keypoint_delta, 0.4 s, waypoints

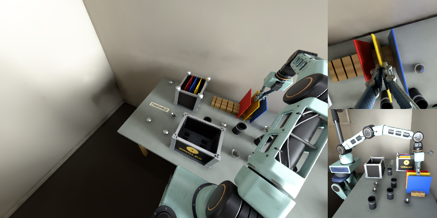R 623 526 499, 5 99 9, 89 0 -46, 3. Base. Head 28 52. Camera 698, 0 79 62, 100 0 0

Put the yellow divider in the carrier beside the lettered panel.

R479348488506500499497500501
